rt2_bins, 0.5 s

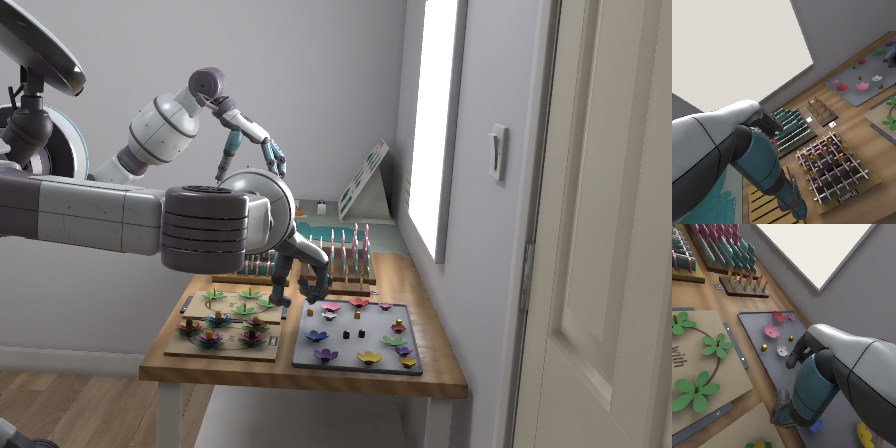R 668 157 49, -1 0 -100, 80 59 -1, 24, tips 24 27 134, 25 89 135, 9 54 92. L 501 623 242, 0 0 -100, -100 0 0, 119, tips 21 14 152, 30 -130 154, 6 -130 154. Camera 742 -1548 538, -1 98 -18, 100 2 7

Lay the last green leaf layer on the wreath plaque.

0 215 93 128 129 128 132 203 128 128 128 128 128 128 128 128 128 128 128 128 128 128 128 0 128 128 128 128 128 128 128 128 128
